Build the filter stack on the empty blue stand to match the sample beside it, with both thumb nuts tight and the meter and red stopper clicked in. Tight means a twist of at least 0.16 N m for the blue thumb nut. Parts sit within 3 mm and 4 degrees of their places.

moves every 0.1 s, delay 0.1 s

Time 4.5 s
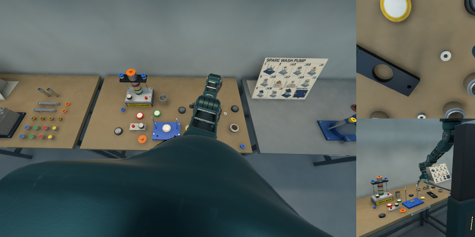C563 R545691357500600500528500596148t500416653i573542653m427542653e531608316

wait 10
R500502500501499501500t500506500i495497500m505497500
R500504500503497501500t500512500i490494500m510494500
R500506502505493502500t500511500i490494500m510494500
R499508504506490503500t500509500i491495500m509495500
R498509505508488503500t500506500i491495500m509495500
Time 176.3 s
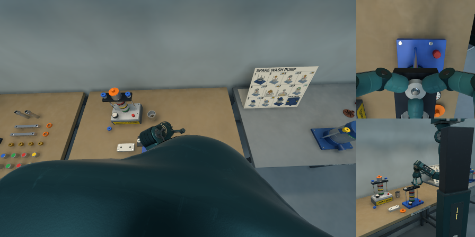C563 R487678308501600500455500411019t500482636i515509635m485509636e513646241

hold
R500501500
hold
hold
Rt500501499i497498499m503498499
R500500500t500501500i499499500m501499500
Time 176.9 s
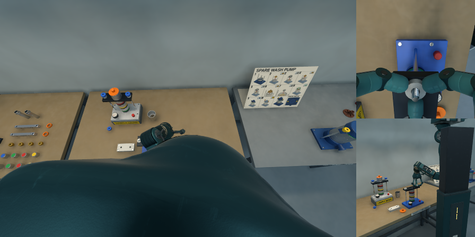C563 R487680308500600500454501411019t500482636i515509635m485509635e513646241

Rt500499500i501500500m499500500
Rt500499500i501501500m499501500
Rt500498500i502501500m498501500
Rt500497500i502501500m498501500
Rt500493500i506503500m494503500
Rt500491501i508505500m492505500
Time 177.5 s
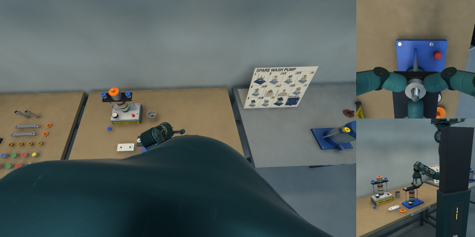C563 R487680308500600500455501411024t500479636i517510636m483510635e513646241

Rt500492501i507504501m492505501
Rt500494501i503502501m496503501
Rt500494502i497499500m502499500
Rt500507497i486492492m514492492
Rt500517492i477487483m524486483
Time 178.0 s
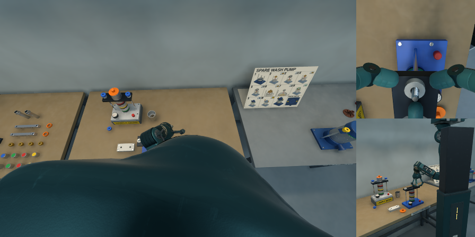C563 R487680308500600500455501411039t500469636i522513636m477513636e513646241

Rt500520488i477487481m524486481
Rt500496503i510506506m491505506
R500499501t500492505i512507507m489506507
R500497501t500490505i514508507m487508507
R500488501t500496502i507504503m493504503
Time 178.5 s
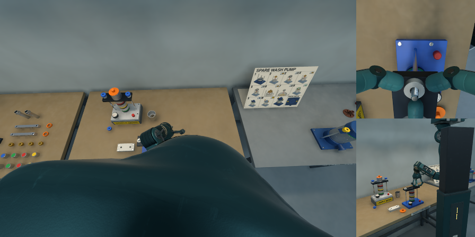C563 R487680308500600500455501411034t500474636i522513636m479512636e513646241

R500477500i500500499m499500500
R500472500t500502500m502499499
R500473500
R500484500
hold
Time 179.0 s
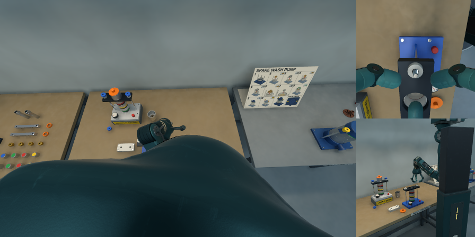C563 R487668308500600501454501411039t500473637i524514636m476514637e510646246

R500500500
hold
B500500501
B495500508
B487500523
B477499539
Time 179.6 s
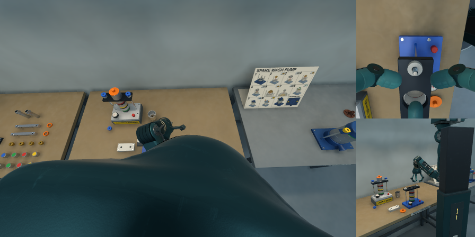C563 R487668308500600500455500411039t500473637i524514636m476514637e509646246

R498499496500500500500 B470499552
B464498560
B461498567
B459497568
R501500501 B461498567
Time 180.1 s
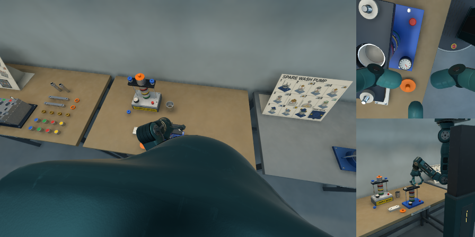C563 R487667308500600500455500411039t500473637i524514636m476514637e510646247

B465498559
B470498550
B478499537
B488499520
R502501503
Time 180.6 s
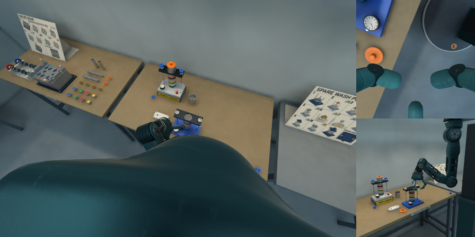C563 R487667309501600500455501411039t500473637i524514636m476514637e510646248

R503501504
hold
hold
hold
B500500500
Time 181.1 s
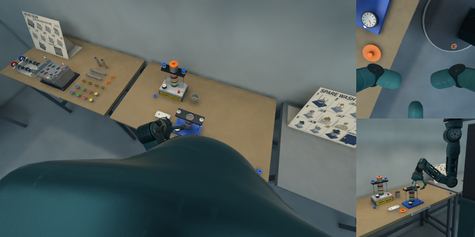C563 R487668308500600500455500411039t500473637i524514636m476514637e509646246

Rt500495504i503502505m497502504
Rt500481513i516509514m484509514
Rt500465516i534520517m465520517
Rt500456511i541524511m459524511
Rt500464504i530517504m470517504
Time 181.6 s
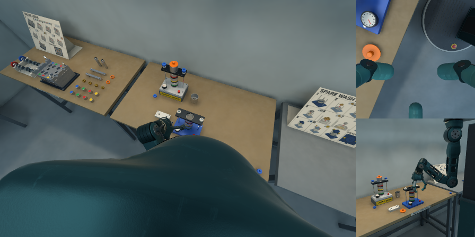C563 R487668308500600500455500411074t500455649i539523650m461523650e509646246

Rt500476499i519511498m482511498
hold
hold
hold
hold
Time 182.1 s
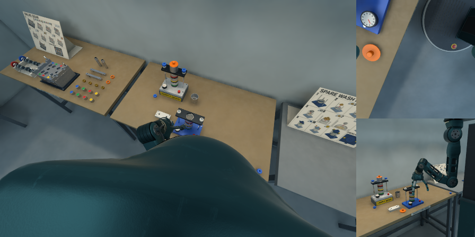C563 R487667308500600500455500411148t500416653i573542652m428542653e509646247

R516504497500504500500t500503500i498499500m501499500
R534508494500508500500t500511500i493496500m506496500
R546511492500511500500t500512500i489494500m510494500
R551512491501513500500t500510500i490494500m510494500
R553513490501515499500t500507500i490494500m509495500
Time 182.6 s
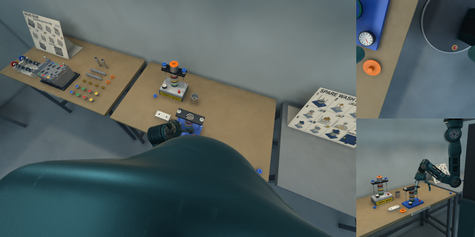C563 R500671306500600499445499416135t500425653i566538653m433538653e512645239

R553514490500516499500t500505500i490494500m510494500
R553515490500517499500t500504500i490494500m510494500
R553515490500517499500t500505500i490494500m510494500
R553515489500517499500t500507500i490494500m510494500
R553516488500516499500t500508500i490494500m510494500
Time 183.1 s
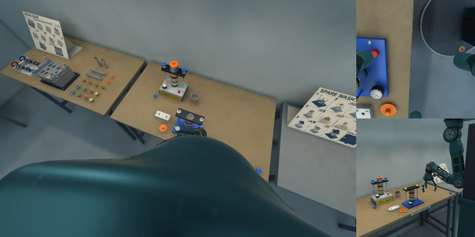C563 R529678301499600500423499436106t500434653i551530653m448530653e505644229

R552516487500514498500t500509500i490494500m510494500
R552517485500514498500t500509500i490494500m510494500
R552517485500513499500t500509500i490494500m510494500
R552517485500512499500t500508500i490494500m511494500
R552517485500512498500t500510500i491495500m510494500
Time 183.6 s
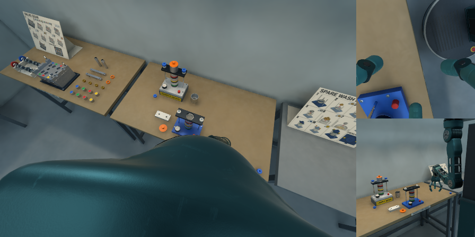C563 R557688293499600500408499460075t500447653i537521653m463521653e499645238

R552516485500512498500t500512500i495497500m505497500
R552516485500511499500t500512500i496498500m504498500
R552516485499511499500t500509500i499499500
R552515485499510499500t500509497i487492495m514492495
R552515485500510499500t500503500i499500500m501500500
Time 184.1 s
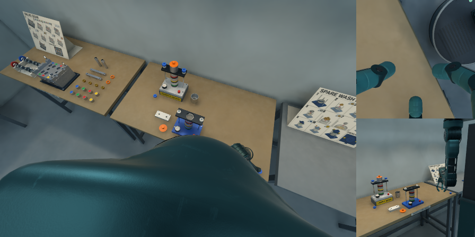C563 R585697285499600500402499481050t500464653i528516653m472516653e511646249

R552515484500509498500t500505499i495497499m504497499
R553514484499508498500t500501501i506503502m494504502
R553514485499507499500
R552513485500506499500
R547512487500505499500
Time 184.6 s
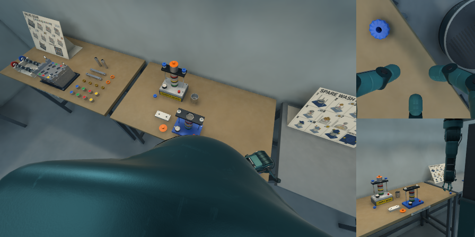C563 R613705276499600500400499498043t500469652i525515652m475515652e533642256

R539510490500503499500
R523505494
hold
hold
hold
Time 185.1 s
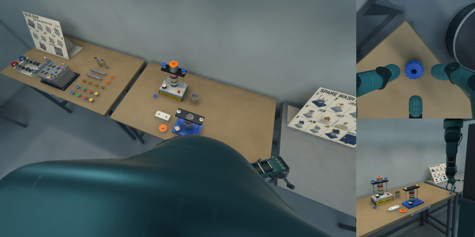C563 R629710271499600501400499503046t500469652i527516652m473516652e549635257

R500506502t500502500i498499500m502499500
R501513502499501500500t500506498i492495497m508495497
R501518501t500502500i499499500m502499500
R501519501500500499500t500507498i491495497m509495497
R499514501t500498501i503502501m497502501
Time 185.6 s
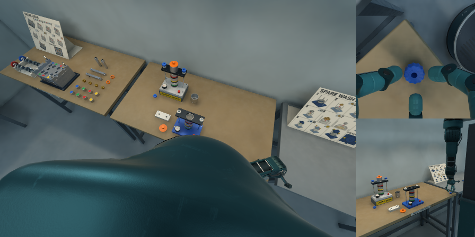C563 R629715272500600500400500504036t500473651i522513651m478513651e552634258

R499507500t500498501i502501501
R500503500m495503502
Ri502501501
R500500500
hold
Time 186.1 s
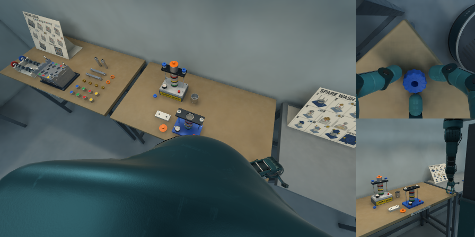C563 R630719272501600500400501503040t500471652i524514652m475514652e554632259

hold
hold
Rt500505500i496498500m505497500
hold
Rt500505500
Rt500505500i496498500m505497500
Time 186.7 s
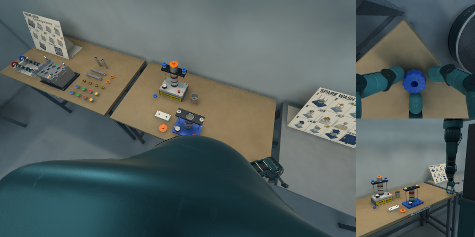C563 R629719272501600500400501503033t500475652i522512652m479512653e554632259

Rt500505500i496498500m505497500
Rt500505500i496498500m505497500
Rt500501500i499500500m502499500
Rt500507496i491495495m510494494
Rt500515493i482489490m519489489
Rt500520490i476486485m524486484
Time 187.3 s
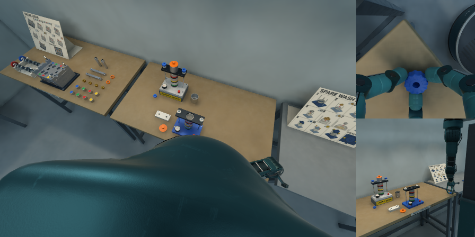C563 R629719272501600500400501503025t500479653i519511652m482510653e554632259

R500499500i477487486
R500497500t500518491
R500496500m523487486
hold
hold
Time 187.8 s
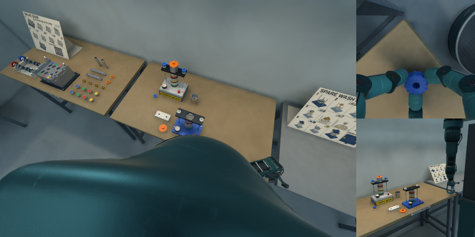C563 R629718272501600500400501503022t500481652i518510651m484509652e553633259

R500500500
hold
R500498500
R500491500e501491500
R500485500e501483500
R500483500e502481500
R499489500e501488500
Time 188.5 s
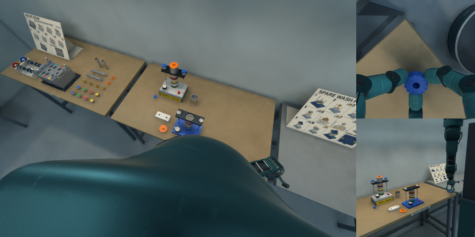C563 R630718272501600500400501503022t500481652i518510651m484509652e553633258

hold
hold
hold
hold
hold
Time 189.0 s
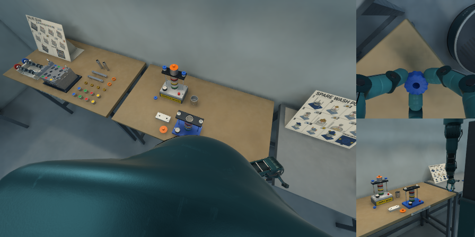C563 R629718272501600500400501503022t500481652i518510651m484509652e553633259

R490494507500497500500
R478488514500494500500
R467484522500492500500
R460480527500490500500
R457479529500489501500
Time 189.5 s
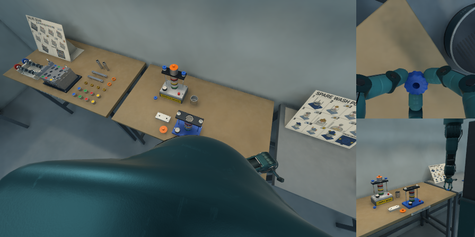C563 R619712279501600500400501494022t500481652i518510651m484509652e542639258

R458479528500488501500
R458479528500486501500
R458479528500485501500
R457479529500485501500
R457479529500485501500
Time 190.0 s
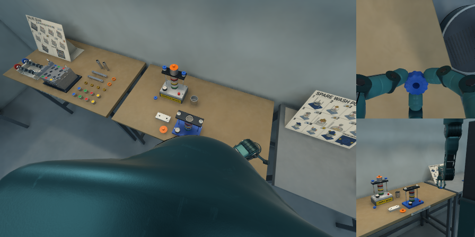C563 R595701294501600500405501469022t500481652i518510651m484509652e522645256

R457479528500485501500
R458479528500485501500
R458479528501485501500
R458479528501484501500
R457478528500484501500
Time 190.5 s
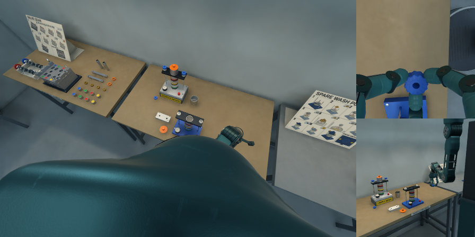C563 R572689309501600500418501443022t500481652i518510651m484509652e513646253

R456478528500485501500
R456479529500485501500
R457480529500484502500
R457480528500484502500
R456481529500485501500
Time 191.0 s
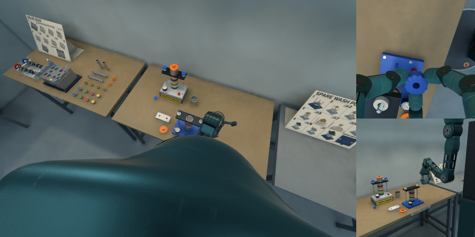C563 R548677324501600500438500422022t500481652i518510651m484509652e512646254

R455482529500485501500
R455483529500485501500
R454487529500486501500
R454491530500486501500
R454497529500487501500
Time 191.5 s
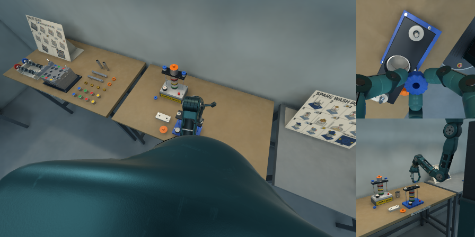C563 R523669340501600500462500407022t500481652i518510651m484509652e511644265

R456502527501489501500
R464508522501491501500t500518490i478486487m522488487
R475512516500493501500i478486487
R487509509500496501500i478486487
Ri478486487
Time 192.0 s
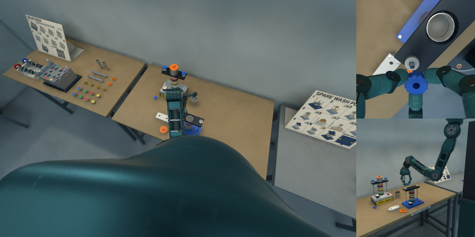C563 R504672351500600499479499402022t500481651i518510651m484510652e506642274

R501500500501500500500i478486487
Ri478486487
Ri478486487
Ri478486487
R502502501i478486487
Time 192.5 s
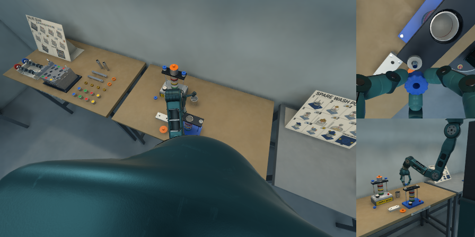C563 R504672352500600500480500402022t500481651i518510651m484510652e506642275

R505505502i478486487
R505509502i478486487
R503511501i478486487
R501511501i478486487
R500510500i478486487
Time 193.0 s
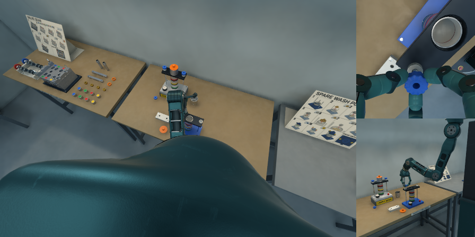C563 R506676352500600500480500402022t500481651i518510651m484510652e506642274

R500507500i478486487
R500505500500503500500i478486487
R501503499500521500500i478486487
R501501499500541500500i478486487
R500501499500551500500i479486487
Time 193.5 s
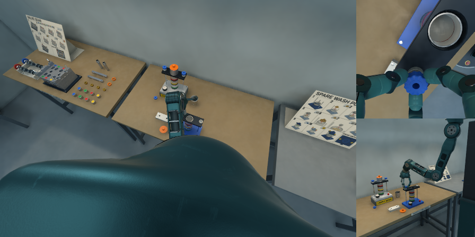C563 R506679353500600500459500409022t500481651i517510651m483510652e506642274

R500501499500552500500i479486487
R501501499499551500500i479486487
R501501499499548500500i479486487
R500501499499530499500t500518491i479486487m523487486
R500500499499510499500i479486487
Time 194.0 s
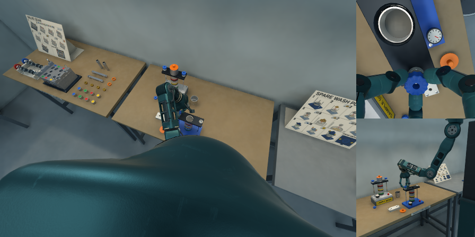C563 R506679353500600501403500477022t500481651i517510651m483510652e502638284

Ri479486486
R500501499500500500500i479486486
Ri479486486
Ri479486487
Rt500514494i484489491m517490491
Rt500505498i494496497m506497497
R500500499t500499500i501500500m499500500
Rt500499500
Rt500498500i501501500m499501500
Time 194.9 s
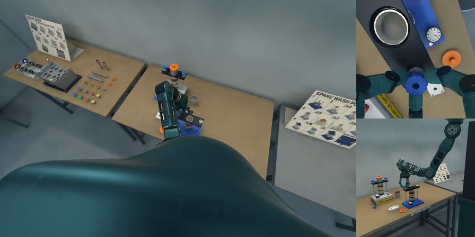C563 R506679352500600500402500481025t500479652i518511652m482511652e501637286

Rt500498500i502501500m499501500
Rt500494500i505503500m494503500
Rt500489500i509505500m489506499
Ri508505501m490506500
Rm494503500
hold
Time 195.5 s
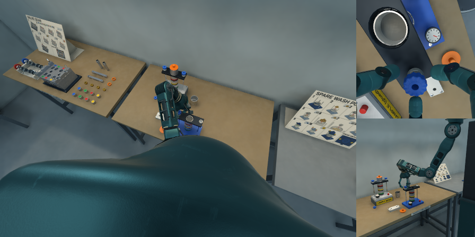C563 R506679352500600500402500481047t500468652i527516652m471516652e501637286

hold
R500500500500496500500
R500500500500477500500
R500500500500458500500
R500500499500449500500
R500500498500449500500
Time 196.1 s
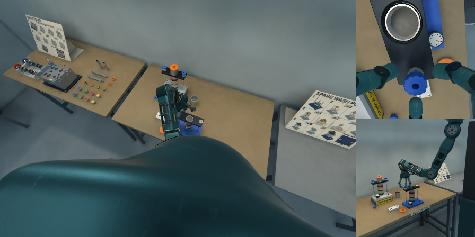C563 R506679352500600500414500450050t500467652i528516652m471517652e502639281

R497500492501462500500
R495500485501474500500
R502501484500481501500
R511501485500483501500t500501500
R511501482499485500500t500505500
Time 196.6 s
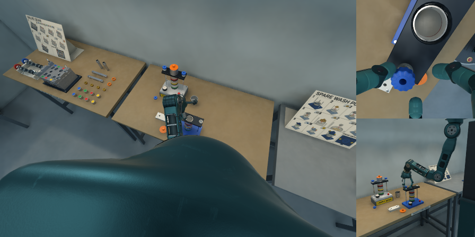C563 R505679348500600501463501407052t500463653i528516652m471517652e506643269

R504501479499489500500t500506499
R492501482499494501500t500508499
R482501488t500509498
R475501498t500507499
R476501509
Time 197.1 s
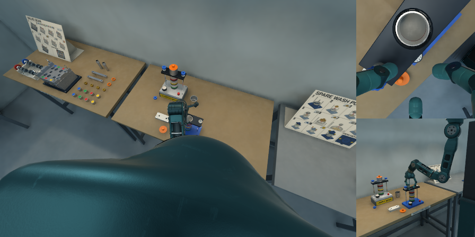C563 R505679340500600500479500402048t500469652i528516652m471517652e506645261

R485502518t500498501
R497502521t500496501
R509500517t500494501
R518500510t500493501
R522500502t500492502
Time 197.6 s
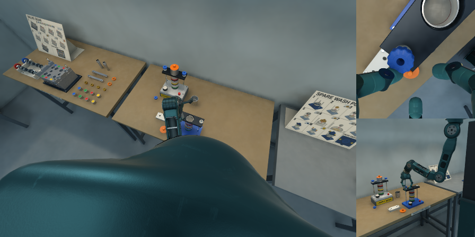C563 R500679346499600500480500402046t500473651i528516652m471517652e506644267

R524501494
R518501485
R510501480t500504499
R497501480t500506499
R486501484t500507498
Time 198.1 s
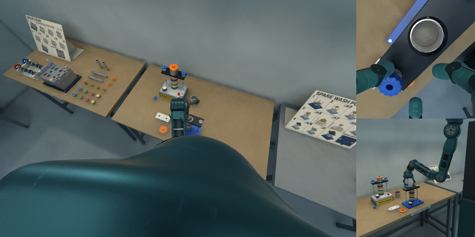C563 R508679344500600501480500402053t500461654i528516652m471517652e507644264

R479501493t500507498
R475500502
R478500513500499500500
R487501520t500496502
R501502520t500493502
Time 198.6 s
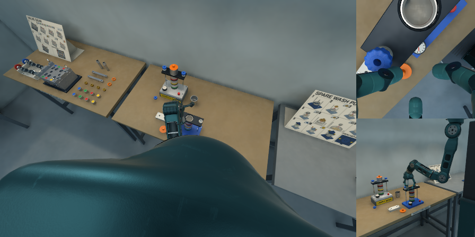C563 R501679342500600500480500402045t500474650i528516652m471517652e506645264

R513501517t500492503
R519501509t500493502
R523501499t500493502
R522501490
R516500484t500503499
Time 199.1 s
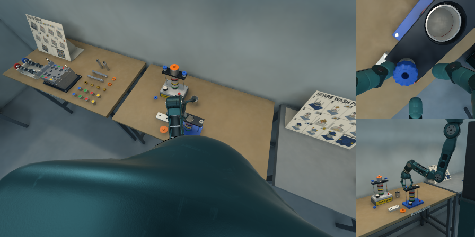C563 R505680348500600500481500402053t500462654i528516652m471517652e507644267

R504501480t500505499
R493501481t500506499
R484501488t500507499
R477501496
R475500507t500504499
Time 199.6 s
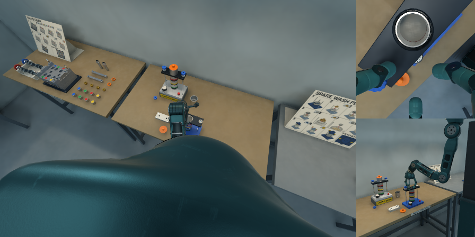C563 R506680340500600500479500402051t500465653i528516652m471517652e507645261

R480500515t500498500
R492501521t500495501
R505501522t500494501
R516500515t500493502
R520500506t500493502
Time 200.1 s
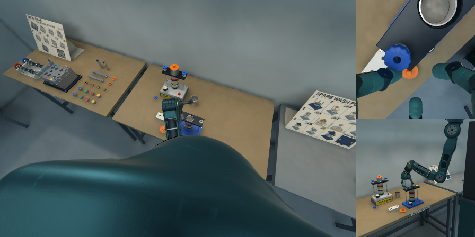C563 R501680346500600500480500402046t500472651i528516652m471517652e507644267

R517501500t500495501
R509501498
R503500498t500503499
R499500499
R499500499t500506499
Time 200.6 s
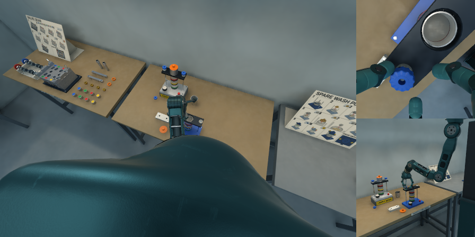C563 R505680348500600500480500402054t500461653i528516652m471517652e506644268

R505500496t500507499
R510500492t500508499
R510500487t500508498
R506500483t500509498
R498500482t500509498
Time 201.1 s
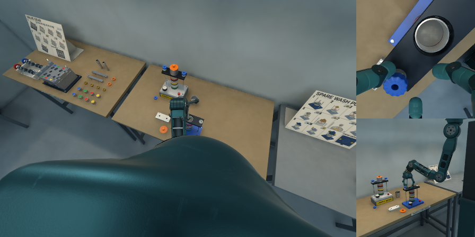C563 R508680345500600500480500402052t500463653i528516652m471517652e508644265

R491501483t500508498
R490500484
R490500486
R484500495t500497501
R476500505t500495501
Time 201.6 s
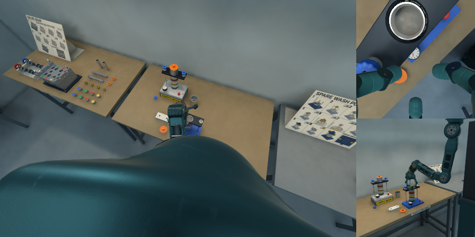C563 R506680337500600500480500402046t500472651i528516652m471517652e508645258

R478500516
R485501525
R497500529
R510499527
R521499520
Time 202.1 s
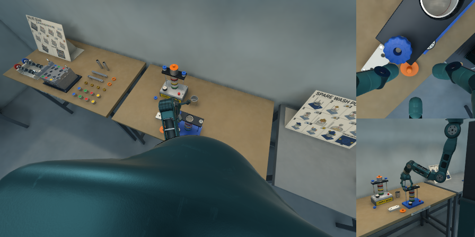C563 R497680346500600500480500402050t500467652i528516652m471517652e505644267

R527498511
R518498505
R506499501
hold
hold
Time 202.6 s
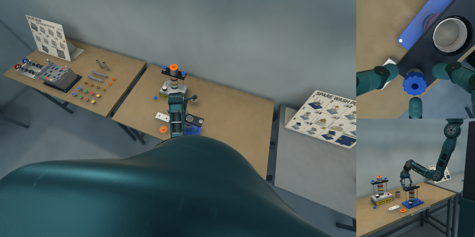C563 R506680352500600500480500402050t500467652i528516652m471517652e506642273

hold
hold
R501500499
hold
hold
